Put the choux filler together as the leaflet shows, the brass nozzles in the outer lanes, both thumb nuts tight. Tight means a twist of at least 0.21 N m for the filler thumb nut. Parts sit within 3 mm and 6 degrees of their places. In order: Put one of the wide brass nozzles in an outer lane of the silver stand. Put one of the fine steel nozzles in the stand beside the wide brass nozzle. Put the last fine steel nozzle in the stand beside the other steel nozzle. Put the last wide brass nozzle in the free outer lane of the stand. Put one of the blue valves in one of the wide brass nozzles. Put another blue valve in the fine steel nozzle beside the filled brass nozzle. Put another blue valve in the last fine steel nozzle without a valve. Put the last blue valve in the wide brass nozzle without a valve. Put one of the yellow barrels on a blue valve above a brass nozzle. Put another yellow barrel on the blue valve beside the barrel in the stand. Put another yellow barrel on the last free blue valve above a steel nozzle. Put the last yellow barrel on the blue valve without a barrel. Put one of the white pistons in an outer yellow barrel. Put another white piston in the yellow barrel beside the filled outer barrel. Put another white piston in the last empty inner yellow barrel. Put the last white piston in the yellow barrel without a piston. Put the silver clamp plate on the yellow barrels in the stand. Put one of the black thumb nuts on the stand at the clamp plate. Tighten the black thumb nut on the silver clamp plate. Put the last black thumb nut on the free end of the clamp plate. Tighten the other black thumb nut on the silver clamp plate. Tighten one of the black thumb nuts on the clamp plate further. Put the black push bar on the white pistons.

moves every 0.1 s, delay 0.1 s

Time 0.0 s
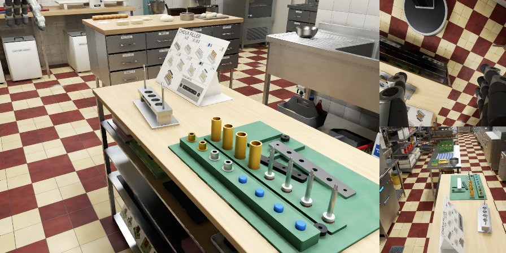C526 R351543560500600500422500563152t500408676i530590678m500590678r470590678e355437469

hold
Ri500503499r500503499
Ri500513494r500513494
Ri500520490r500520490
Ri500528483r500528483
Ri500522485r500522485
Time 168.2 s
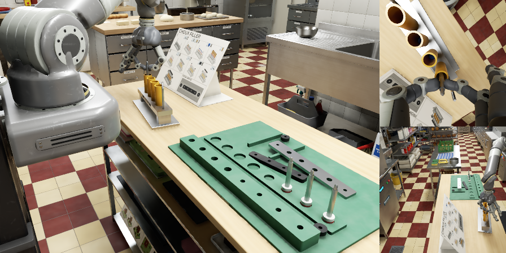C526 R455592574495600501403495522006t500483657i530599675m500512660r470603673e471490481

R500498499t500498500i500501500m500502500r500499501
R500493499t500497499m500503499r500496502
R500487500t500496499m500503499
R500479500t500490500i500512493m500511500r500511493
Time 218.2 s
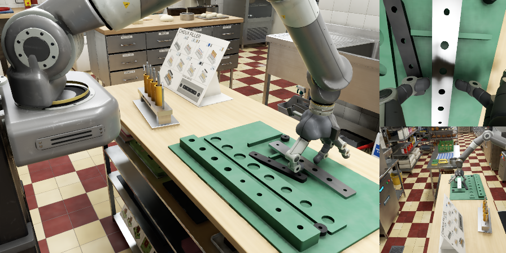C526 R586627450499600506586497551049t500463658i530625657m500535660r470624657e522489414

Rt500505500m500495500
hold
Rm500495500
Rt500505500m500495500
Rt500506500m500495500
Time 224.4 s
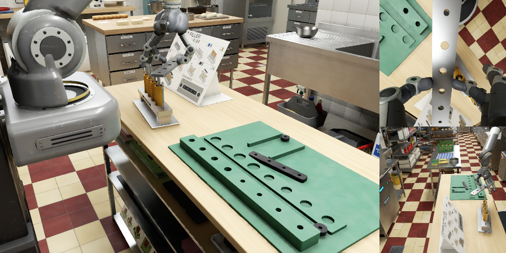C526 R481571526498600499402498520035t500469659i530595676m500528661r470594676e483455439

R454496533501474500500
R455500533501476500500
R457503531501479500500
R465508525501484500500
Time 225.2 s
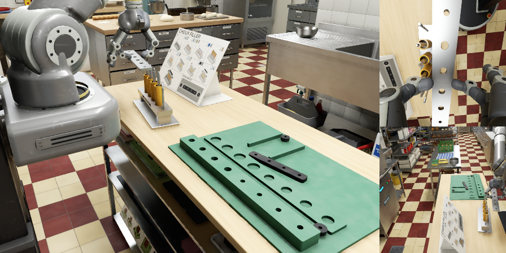C526 R449575550499600499407498462035t500469659i530595676m500528661r470594676e476468463

hold
hold
hold
R504499501
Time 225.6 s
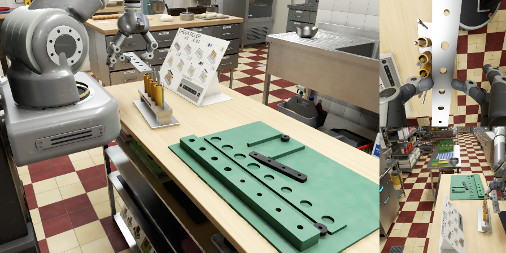C526 R449576551499600500408499461035t500469659i530595676m500528661r470594676e476469463

R510499504e506506501
R517500507500500501500
R522501509
R523503509
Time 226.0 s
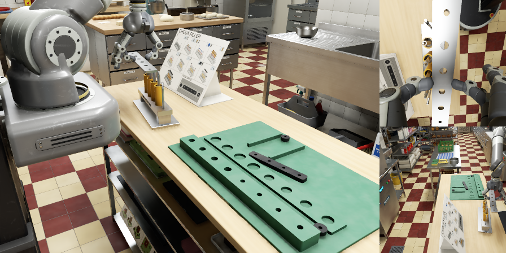C526 R454576553498600500408498461035t500469659i530595676m500528661r470594676e478471464

R522505509499500500500
R516506507
R509505504
R504503501
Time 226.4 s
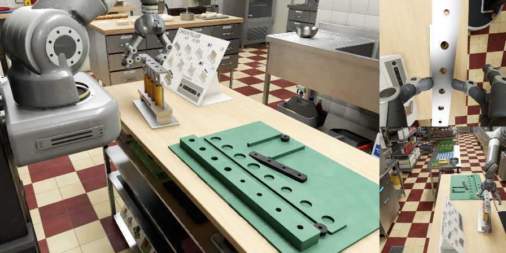C526 R462579556497600499408497461035t500469659i530595676m500528661r470594676e481475466

hold
hold
hold
R500500500
R500502500
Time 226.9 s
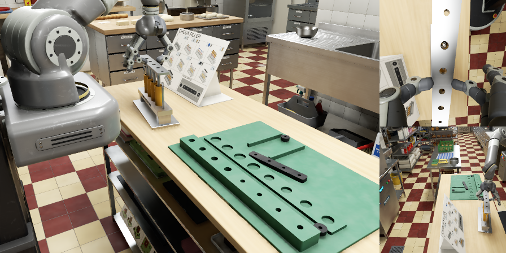C526 R463580557498600499408497461035t500469659i530595676m500528661r470594676e481476466

R500504500
R499504499
R499504499
R500505500
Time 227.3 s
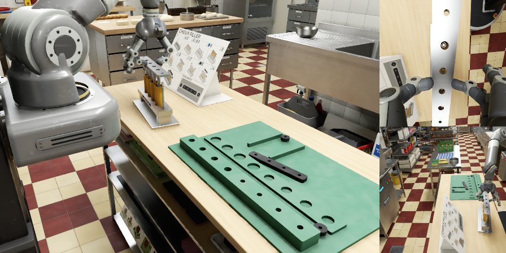C526 R463582557498600499408497461035t500469659i530595676m500528661r470594676e481477467

R500505500
R500504500
R500504499
R500504499
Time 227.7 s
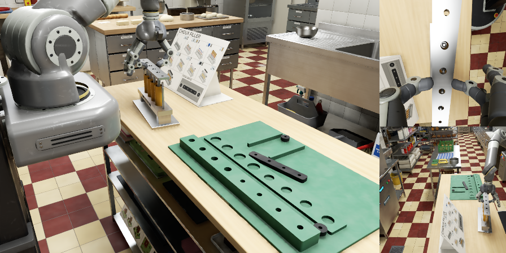C526 R463584557498600499408497461035t500469659i530595676m500528661r470594676e481478467

R500505500
R500505500
R500504500
R500504499
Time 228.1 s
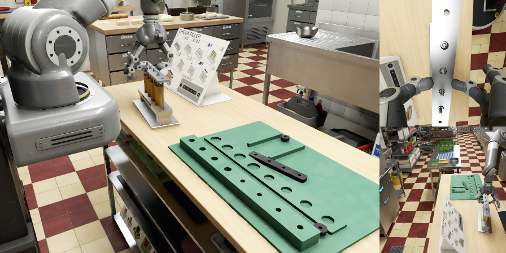C526 R463587557498600499408497461035t500469659i530595676m500528661r470594676e482479468

R500505499
R500505499
R500504500
R500504500
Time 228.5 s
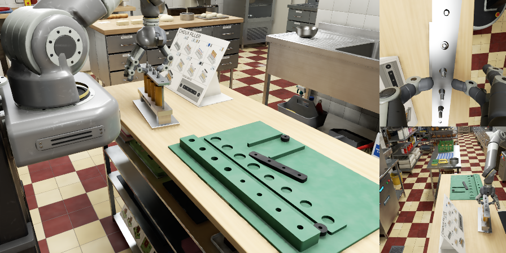C526 R463590557498600499408497461035t500469659i530595676m500528661r470594676e482480469

R500505500
R500505499
R500504499
R500504500
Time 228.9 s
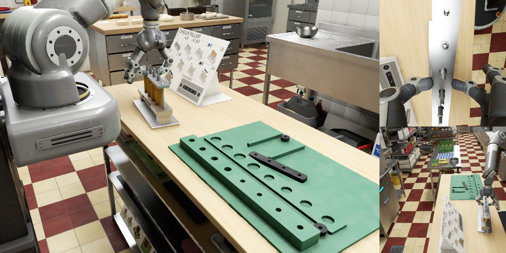C526 R463592557498600499408497461035t500469659i530595676m500528661r470594676e482481469

R500504500
R500504500
R500503499
hold
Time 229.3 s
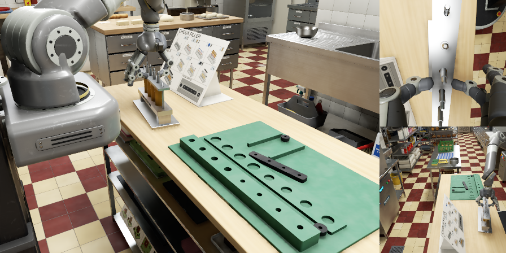C526 R463594557498600499408497461035t500469659i530595676m500528661r470594676e482482470

hold
Rt500513493m500481491
R500500500t500505498m500491497
Rt500499500m500501500
R500499500t500498500m500502500
R500494500t500496500m500504500
R500487500t500494500i500506497m500506500r500506498
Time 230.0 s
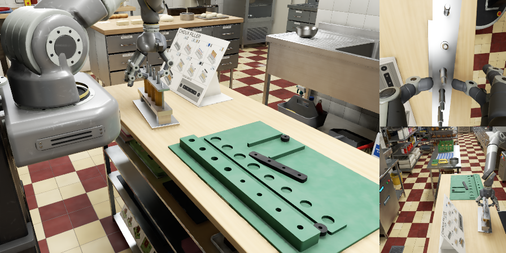C526 R463594557498600499408497461037t500469659i530595676m500528661r470594676e482483470

R501477498500501500500t500494500i500516491m500506500r500518491
R503469496500503500500t500496500i500517491r500518490
R510467491500507500500t500498500i500516490r500516490
R520470485500511500500i500514490r500515489e508481479
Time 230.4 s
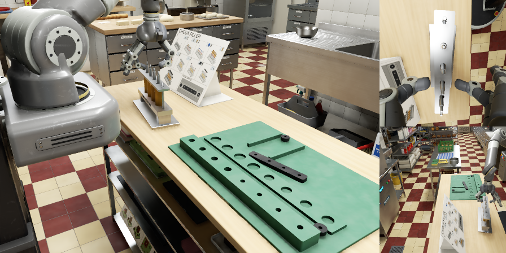C526 R464583556498600500407498464048t500463659i530610668m500535661r470610668e481477467

R533477479500518501500i500512491
R543486475500523501500i500509493r500508494
R546495475499526500500
R545501477499527500500
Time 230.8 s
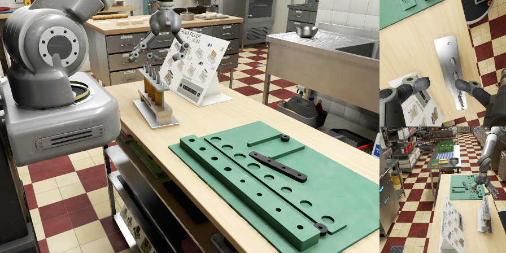C526 R480574546497600501400497494049t500463659i530623658m500535661r470624658e486469455

R544505479499527500500i500501499r500501499
R543508480500527500500
R540509481500527500500
R539509481500528500500
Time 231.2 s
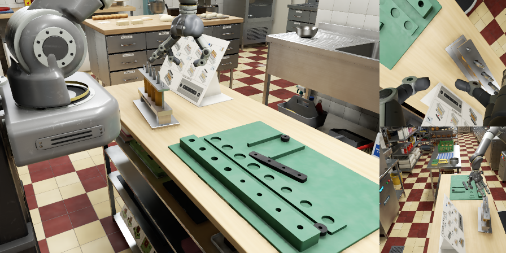C526 R499577537497600502407497536049t500463659i530624657m500535661r470623658e491466447

R539510482500527500500
R538511482500527500500
R537512483500527500500
R537513483500527500500
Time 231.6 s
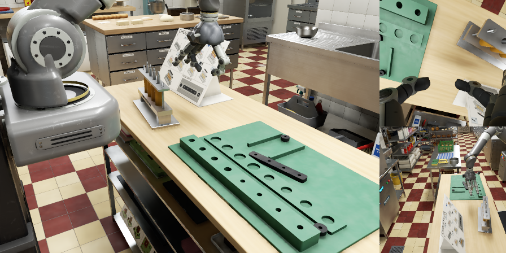C526 R516582529498600502431497572049t500463659i530624657m500535661r470623658e494466443

R536513483500527500500
R536514482499527500500
R537515482500527499500e512509495
R538515482500527499500
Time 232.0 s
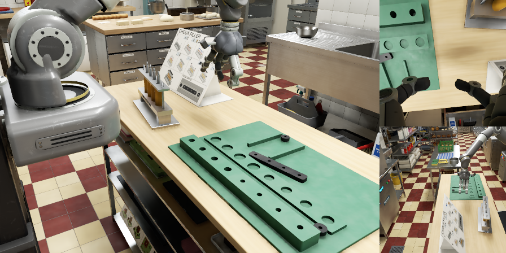C526 R533588521499600502467497594049t500463659i530624657m500535661r470623658e498469441

R538516481500527500500
R538517481500527500500
R539519480500527499500
R541521479500527499500
